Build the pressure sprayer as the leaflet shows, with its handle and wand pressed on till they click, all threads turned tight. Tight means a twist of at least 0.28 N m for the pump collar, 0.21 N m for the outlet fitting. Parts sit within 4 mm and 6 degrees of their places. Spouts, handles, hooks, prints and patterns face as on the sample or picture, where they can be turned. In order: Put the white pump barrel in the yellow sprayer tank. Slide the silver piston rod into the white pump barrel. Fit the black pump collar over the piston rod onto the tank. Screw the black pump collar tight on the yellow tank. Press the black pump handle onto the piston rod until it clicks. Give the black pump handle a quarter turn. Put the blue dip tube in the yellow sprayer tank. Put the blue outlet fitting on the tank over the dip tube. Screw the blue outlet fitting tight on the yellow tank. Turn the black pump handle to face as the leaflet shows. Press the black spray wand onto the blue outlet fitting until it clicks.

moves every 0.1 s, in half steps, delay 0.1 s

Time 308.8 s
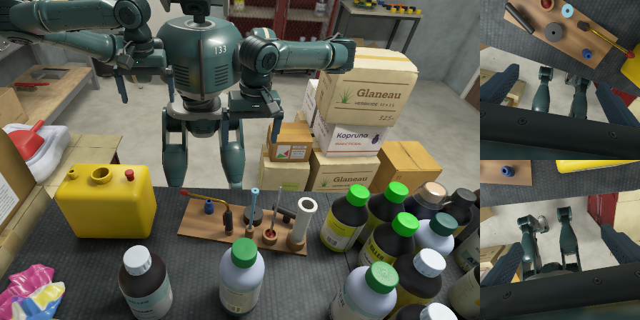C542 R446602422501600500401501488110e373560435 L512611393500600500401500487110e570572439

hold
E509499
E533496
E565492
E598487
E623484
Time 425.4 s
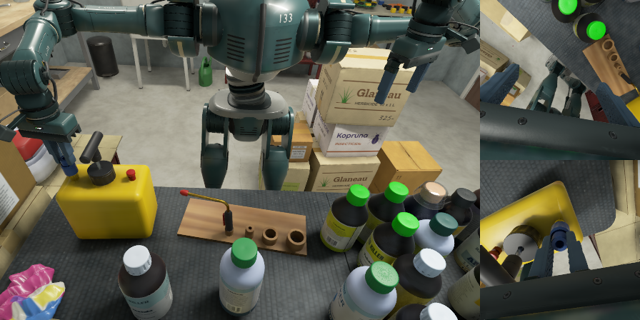C542 R401623382501600500401500514020e385562455 L595579399500600500415500447110e648551446

R500512500
R500516500
R500516500
R500510500
R501512502
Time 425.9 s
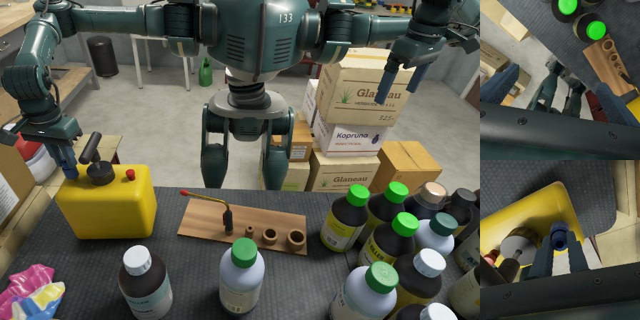C542 R401625382500600500401500514020e385562455 L595579399500600500415500447110e648551446

hold
hold
hold
R501512497502544499500
R501512497502590499500
R502512499502606499500e503494497
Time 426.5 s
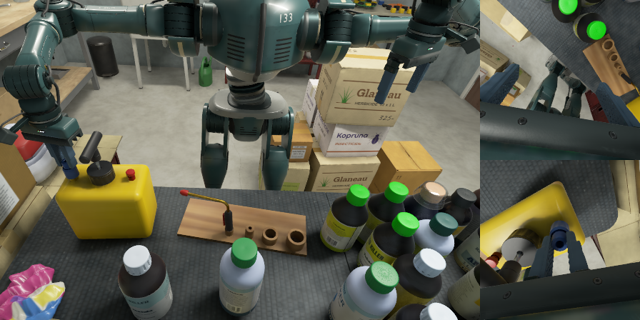C542 R401625382500600500404500527019e385562455 L595579399500600499415499447110e648551446

R500512500502608499500
R500512500502608499500
R500512500502610499500
R500510500502610499500
R500510500502608499500
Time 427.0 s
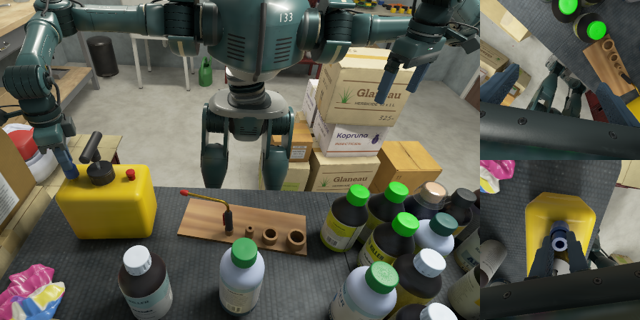C542 R401625382500600500470500596019e385562455 L595579399500600499415499447110e648551446

R500510500502608499500
R500510500502610499500
R500510500502608499500e501494496 Le500502500
R500510500502608499500
R502510499502608499500
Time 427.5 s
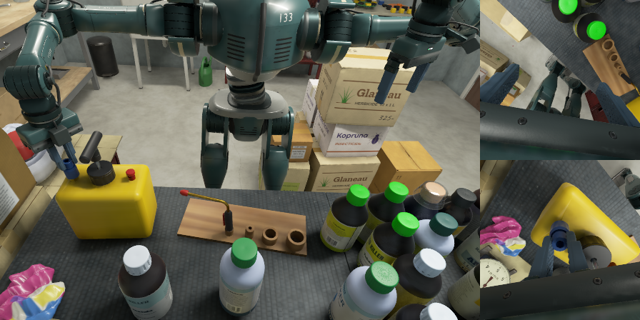C542 R401626382500600500565501576019e385562455 L595579399500600499415499447110e648551446

R502510499502608499500
R502510499502608499500
R502510499502608499500
R502510499502608499500
R502510499502608499500
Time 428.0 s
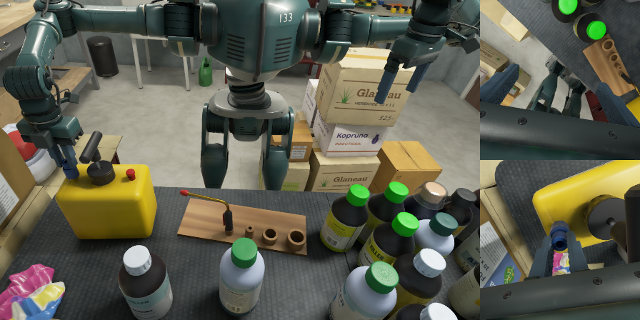C542 R401626382500600500599500485019e385562455 L595579399500600499415499447110e648551446

R502510499502608499500
R502508499502608499500
R502508499502610499500
R502508499502608499500
R502508499502608499500
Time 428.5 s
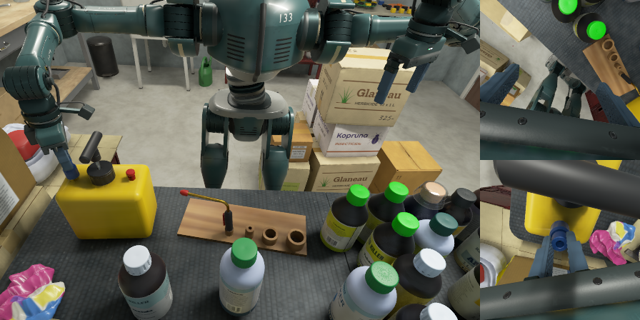C542 R401626382500600500540500408019e385563455 L595579399500600500415500447110e648551446

R502508499502608499500e503496497
R502508499502610499500e501496497
R502508499502608499500e501498497
R502508499502608499500e501498497
R502508499502600499500
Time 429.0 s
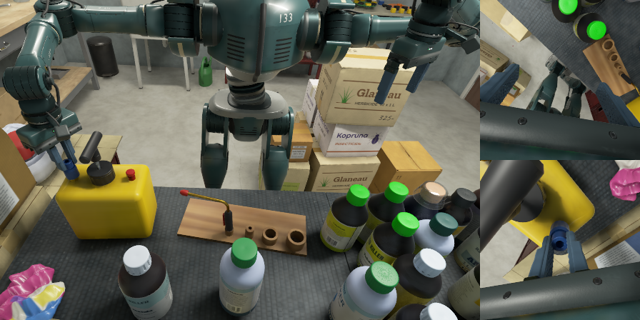C542 R401626382500600500444500417019e385563455 L595579399500600500415500447110e648551446

R502508499502564499500
R502508499502524499500
hold
hold
R499502498500500500500
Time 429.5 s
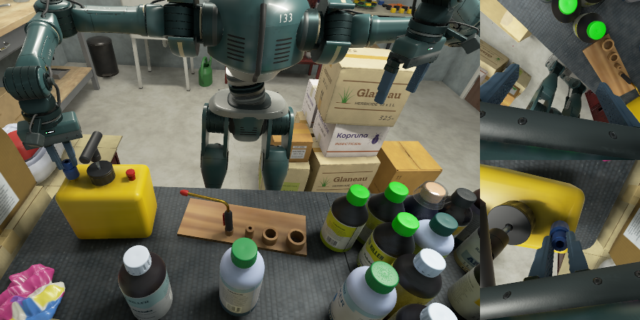C542 R401626382500600500412500453019e385562455 L595579399500600500415500447110e648551446

hold
hold
hold
R500500500
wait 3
R499500498500500500512
hold
hold
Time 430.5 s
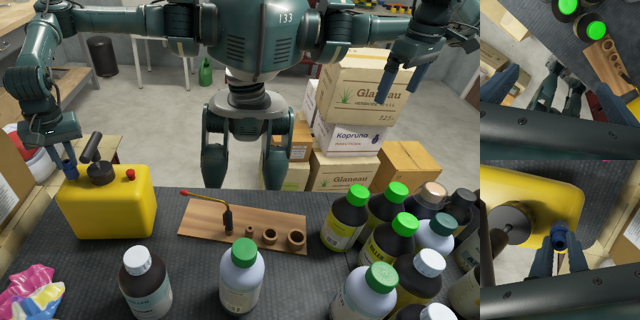C542 R401626382500600499412500453022e385563455 L595579399500600500415500447110e648551446

hold
hold
R501502502502470499500
R503506501502426499500
R502506499501398497500
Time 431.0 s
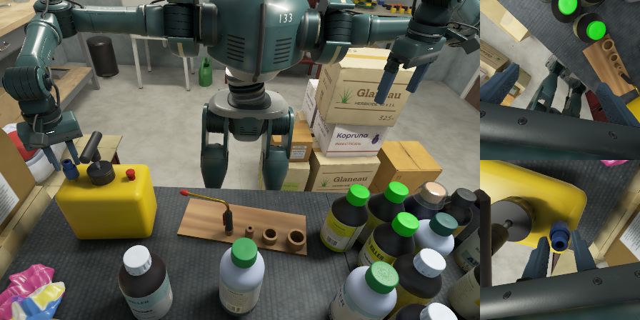C542 R401626382500600500421500439031e385562455 L595579399500600500415500447110e648551446

R500502500499390498500
R500500500499390498500
R500500500499390498500
R500500500499390498500
R500500500500388500500
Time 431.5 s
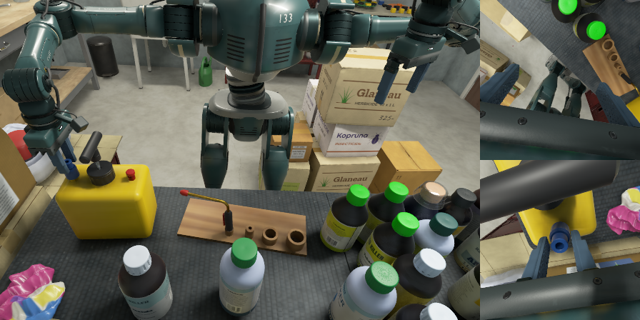C542 R401627382501600501511501401031e385563454 L595579399500600500415500447110e648551446

R500500500498388501500e503494501
R500500500499390498500
R500498500499388498500
R500500500499390498500
R500500500499390498500
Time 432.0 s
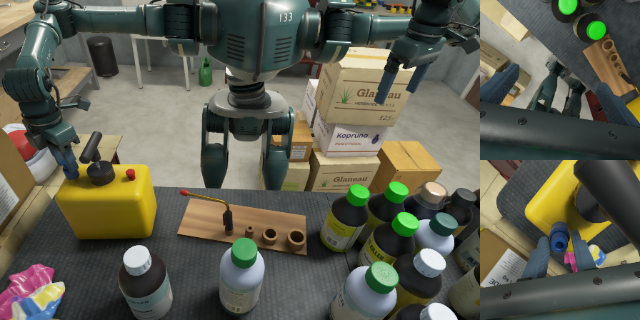C542 R401626382500600501592500460031e385563454 L595579399500600500415500447110e648551446

R500498500499390498500
R500500500499390498500
R500500500499390498500
R500500500499390498500
R500500500499388498500e500494500 Le498500501
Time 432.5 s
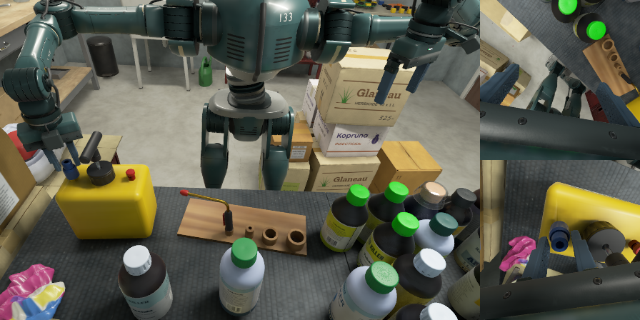C542 R401626382501600501581499559031e385563454 L595579399500600500415500447110e648551446

R500500500497390499500
R500496500497390499500
R501500502500388500500
R500500500500390500500
R499500498499388498500
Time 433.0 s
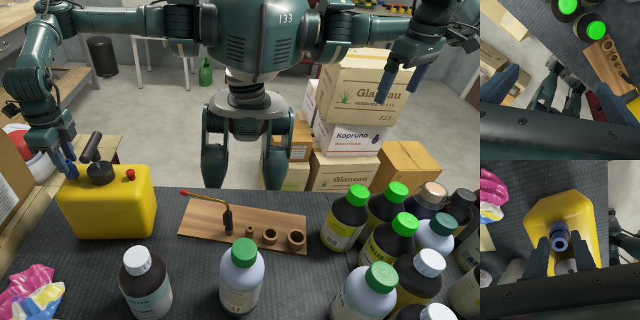C542 R401626382500600500489500599031e385563455 L595579399500600500415500447110e648551446

R500500500499388498500
R500500500500390500500e502496499
R500498500500390500500
R500498500499390498500
R500500500499390498500
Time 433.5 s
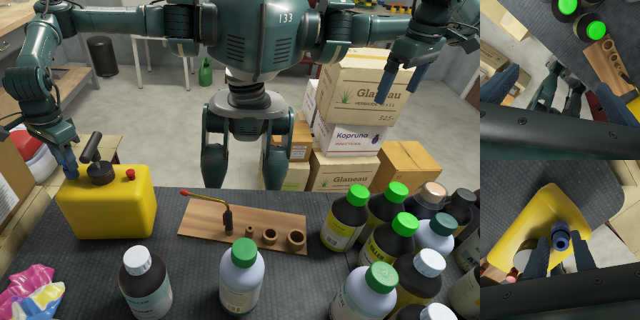C542 R401626382500600500408500540031e385563454 L595579399500600500415500447110e648551446

R500500500500418500500
R500500500500464500500
hold
R498500501500500500469
hold
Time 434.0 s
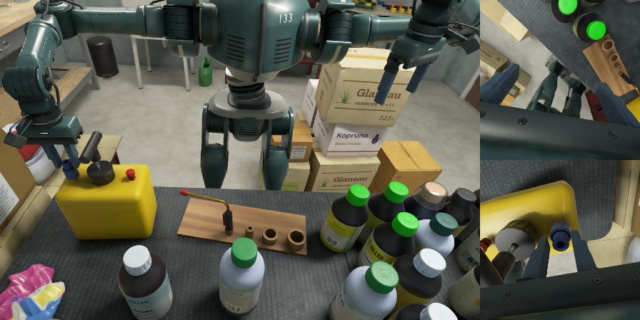C542 R401626382501600500400501494031e385563455 L595579399500600500415500447110e648551446

R500500500
hold
hold
R500500500500530500500
R500502500500574500500
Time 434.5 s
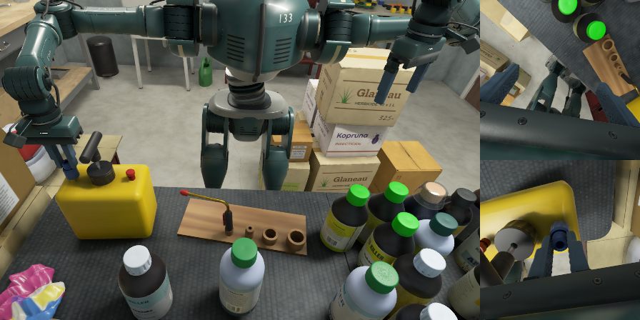C542 R401626382500600500400500497021e385563455 L595579399500600500415500447110e648551446

R500504500501602502500e503496497
R500504500501610502500
R500506500503612501500
R500506500503610501500
R500506500501610502500
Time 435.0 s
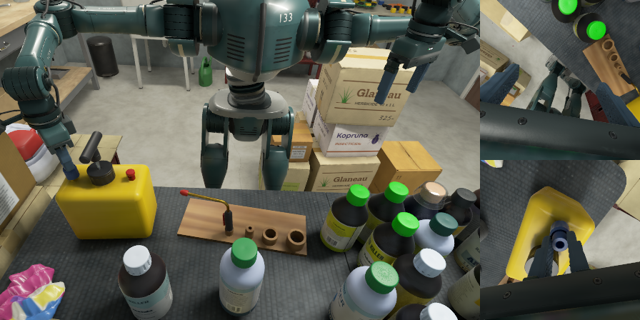C542 R401626382501600500441500580021e385563455 L595579399500600500415500447110e648551446

R500506500501610502500
R500506500503610501500e501494496 Le500502500
R500506500503610501500
R500506500503610501500
R500506500503610501500
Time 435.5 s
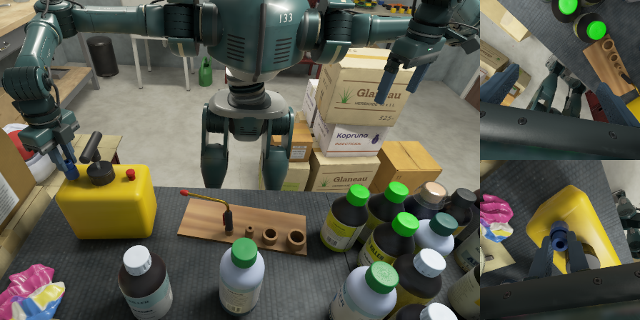C542 R401626382501600500539500592021e385563455 L595579399500600500415500447110e648551446

R500506500503612501500
R500506500503610501500
R500508500503612501500
R500506500503612501500
R500506500503610501500e503494497
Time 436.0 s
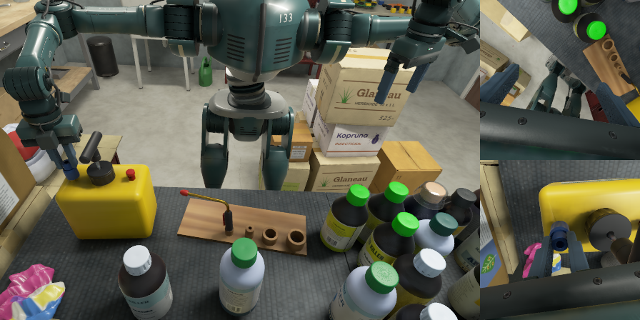C542 R401626382500600500599500512021e385563455 L595579399500600500415500447110e648551446

R500506500503612501500
R500506500503612501500
R500506500503610501500
R500506500503610501500
R500506500503612501500
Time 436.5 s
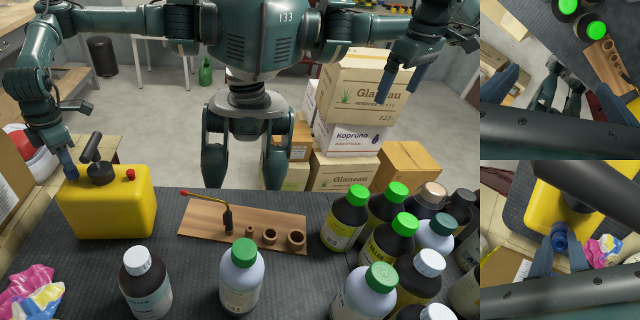C542 R401626382501600500560500420021e385563455 L595579399500600500415500447110e648551446

R500506500503612501500
R500506500503612501500
R500506500503610501500e501494497 Le500502500
R500506500503612501500
R500506500503612501500
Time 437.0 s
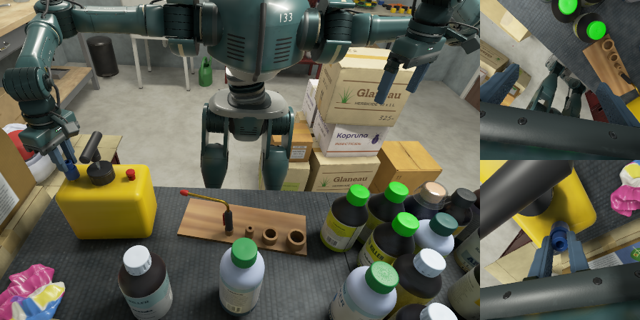C542 R401626382501600500462500408021e385563455 L595579399500600499415499447110e648551446

R500506500503610501500
R500506500503580501500
R500506500503538501500
R500506500502510499500
hold
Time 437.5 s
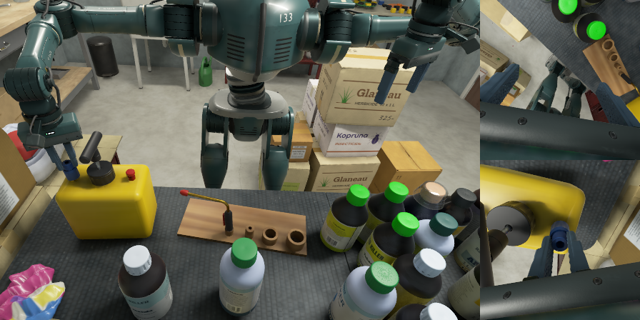C542 R401627382500600500412500453021e385563455 L595579399500600500415500447110e648551446

R500500500500500500500
hold
hold
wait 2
R499500498500500500510
hold
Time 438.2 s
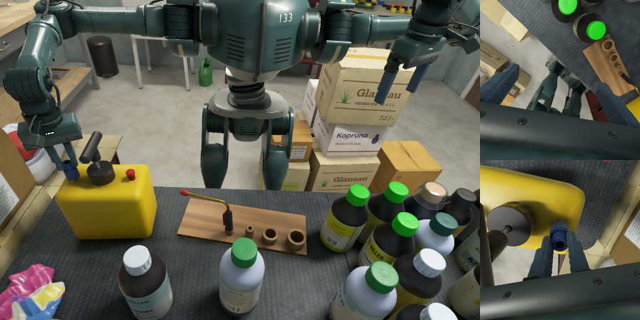C542 R401627382500600500411500454021e385563455 L595579399500600500415500447110e648551446

hold
hold
R501502502502478499500
R501504502502434499500
R502504499499400498500
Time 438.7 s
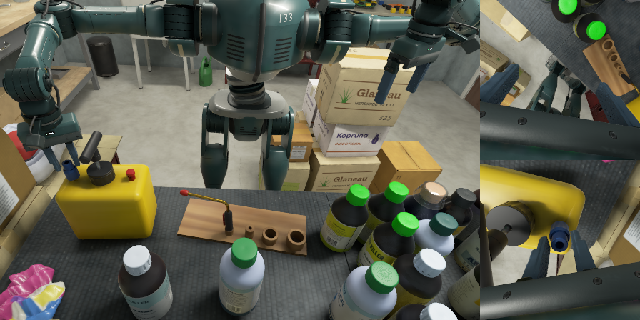C542 R401627382500600500414500448031e385563455 L595579399500600500415500447110e648551446

R502502499499390498500
R501500502500388500500
R500500500500388500500
R500500500499390498500
R500500500499390498500
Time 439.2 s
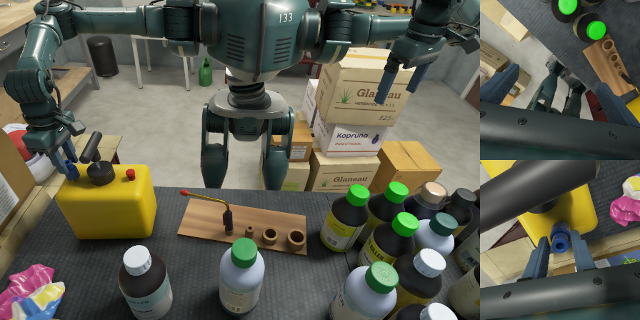C542 R401627382500600501497501400031e385564454 L595579399500600500415500447110e648551446

R500500500499388498500e502496499
R500500500499388498500
R500500500499390498500
R500500500499390498500
R500498500497390499500
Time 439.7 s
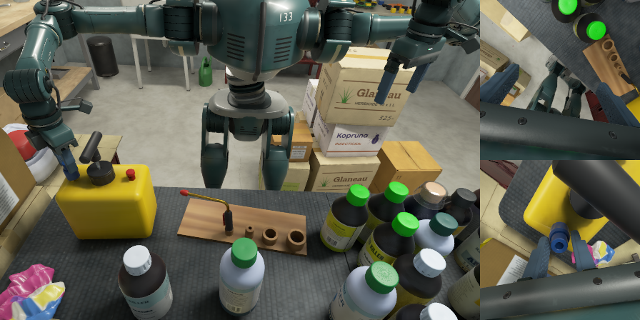C542 R401627382501600501585500447031e385563454 L595579399500600500415500447110e648551446

R500500500497390499500
R500500500500388500500
R498500501500390500500
R500500500499388498500e500494500 Le498500501
R500500500499388498500
